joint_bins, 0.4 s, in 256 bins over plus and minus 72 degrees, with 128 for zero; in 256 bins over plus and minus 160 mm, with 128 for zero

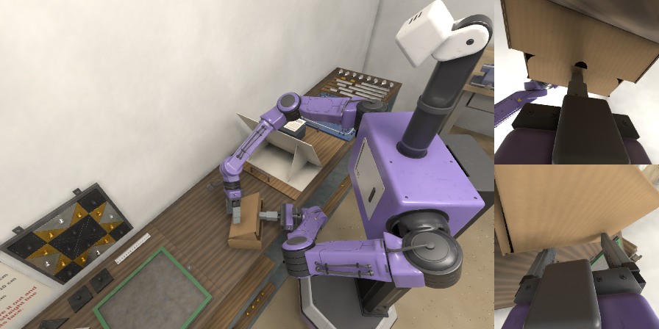R joints 86 30 66 75 -40 -52 -167, 568 -68 79, 1 54 -84, -42 77 48, 90. L joints 66 -6 48 90 -142 -140 8, 446 -60 95, 100 -2 1, 2 99 -11, 0. Torso joints 820. Base. Camera 386 493 976, 12 -69 -72, -99 -8 -9

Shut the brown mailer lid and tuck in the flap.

127 127 128 127 128 129 127 243 125 128 128 125 125 129 128 0 129 128 128 128
